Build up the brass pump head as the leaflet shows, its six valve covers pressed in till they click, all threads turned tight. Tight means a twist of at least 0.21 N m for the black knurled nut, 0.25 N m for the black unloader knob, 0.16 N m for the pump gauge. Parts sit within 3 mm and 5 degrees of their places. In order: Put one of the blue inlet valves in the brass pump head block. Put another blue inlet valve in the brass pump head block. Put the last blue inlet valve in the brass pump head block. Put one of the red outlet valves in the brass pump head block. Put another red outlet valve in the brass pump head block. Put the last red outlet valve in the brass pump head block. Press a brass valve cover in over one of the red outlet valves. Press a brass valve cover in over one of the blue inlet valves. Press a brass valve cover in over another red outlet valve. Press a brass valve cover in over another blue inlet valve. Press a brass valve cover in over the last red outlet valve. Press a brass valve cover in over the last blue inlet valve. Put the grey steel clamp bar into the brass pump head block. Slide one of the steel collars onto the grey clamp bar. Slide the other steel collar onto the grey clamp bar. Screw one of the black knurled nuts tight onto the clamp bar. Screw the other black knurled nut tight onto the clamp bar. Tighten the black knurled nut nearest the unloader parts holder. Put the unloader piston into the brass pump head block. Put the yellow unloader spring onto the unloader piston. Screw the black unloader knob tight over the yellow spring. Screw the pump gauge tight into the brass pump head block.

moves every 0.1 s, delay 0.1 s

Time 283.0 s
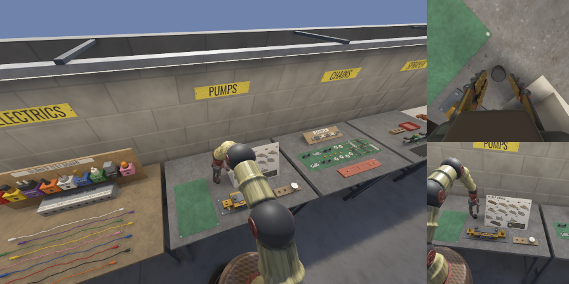C544 R508749405500600500544500590056e524603334

hold
R502497499
hold
R502498499
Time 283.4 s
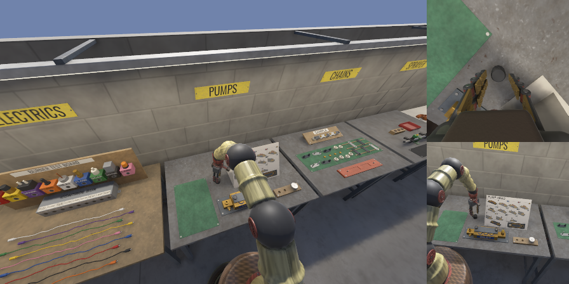C544 R508749405500600500544500590056e524603334

hold
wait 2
R501503499
R501509499
R501514498
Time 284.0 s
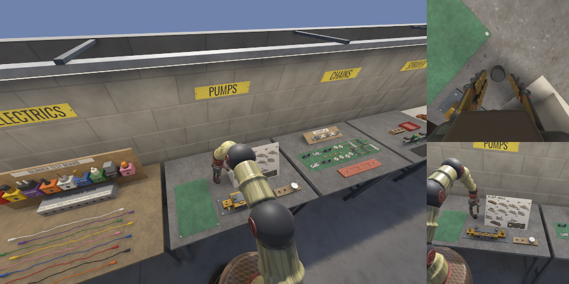C544 R508751406500600500544500590056e524605335

R501513499
R501509499
R501505499
R501502498
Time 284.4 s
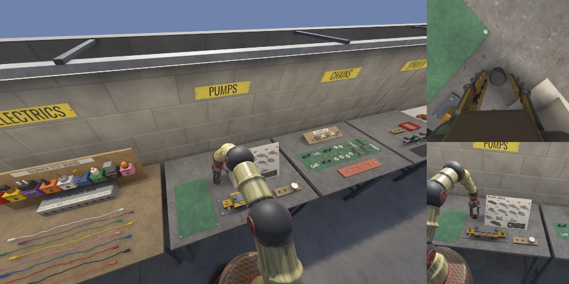C544 R508756405500600500544500590056e524608335

hold
hold
R500498499500500500460
R501498499500500500460
R501498499500500500460
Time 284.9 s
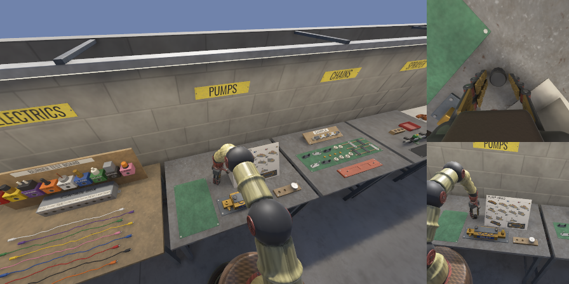C544 R508756406500600500544500590056e524609336

hold
hold
R501498499500500500460
R501498499500500500460
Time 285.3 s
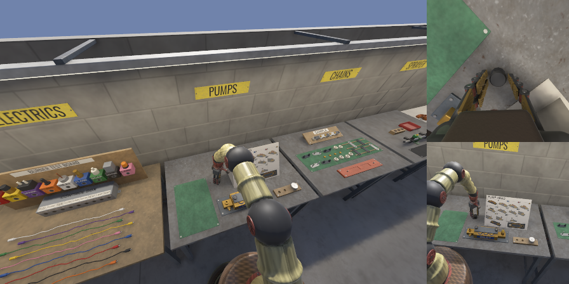C544 R508756406500600500544500590045e524609336

R501498499500500500460
R501498499501500500490
R501498499501500501490
R501498498500500501490
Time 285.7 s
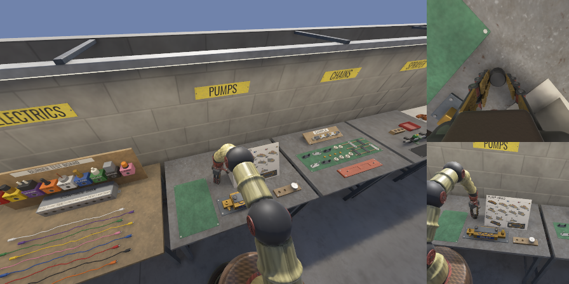C544 R508756406500600500544500590041e524609336

hold
hold
hold
hold
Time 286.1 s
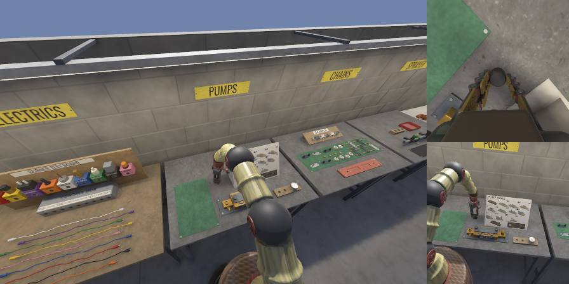C544 R508756405500600500544500590041e524609336

hold
R505494494
R511489488
R520481478
R528475470
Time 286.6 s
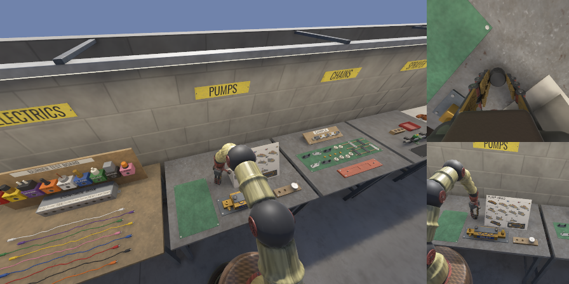C544 R513753401500600500544500590041e527603333

R532471464500497500500
R534471464499493499500
R537472467499489499500
R541475472499485499500
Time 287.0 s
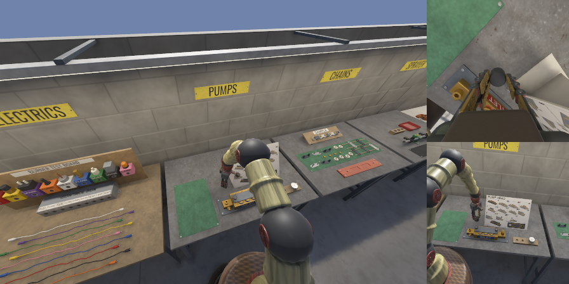C544 R525742388500600501536499593041e534587326

R546477479499484500500
R551480484499483500500
R554481490499483500500
R555483493499483499500
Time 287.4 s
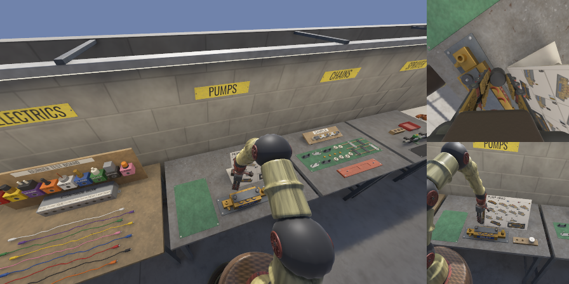C544 R545734381499600500513500599041e546579320

R555484496499483499500
R555486497500483499500
R555485498500483499500
R556485497500484499500
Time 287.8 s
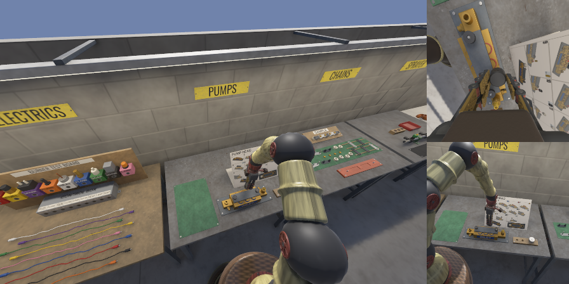C544 R566728379499600500490500599041e557575316

R556486498500484499500
R554488497500484499500
R547497497500486499500
R537506498500489499500
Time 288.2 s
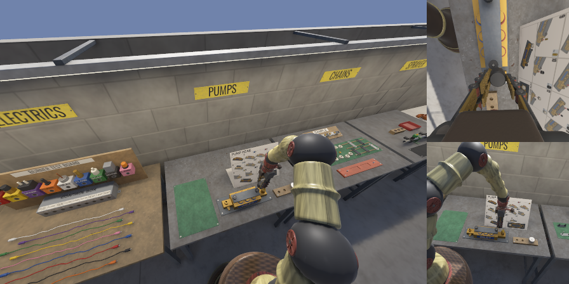C544 R587725378499600500469500595041e568574314

R521513498499493499500
R507512500
R499507499
hold
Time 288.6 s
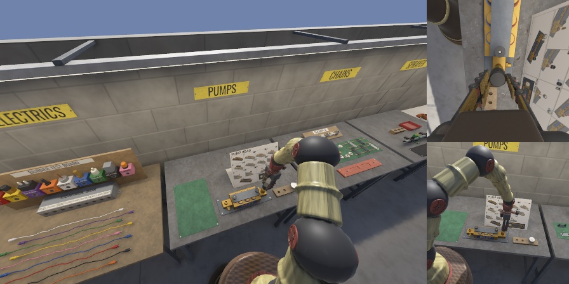C544 R592730378500600499463501593041e571578316

hold
hold
hold
hold
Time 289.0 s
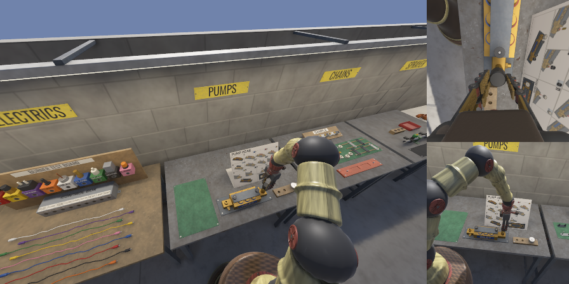C544 R592730378500600499463501593041e571578316

R499499500
R498499500
hold
hold
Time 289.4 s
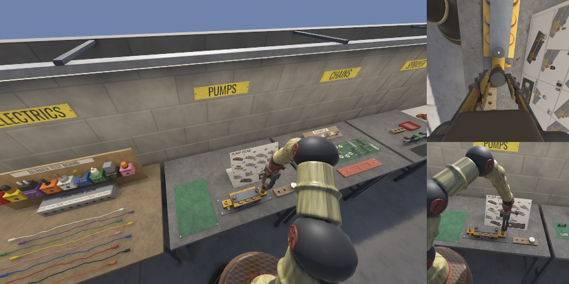C544 R592730378500600499463501593041e571578316

hold
R500500498
R499501498
R499504498
R499506499501500500500
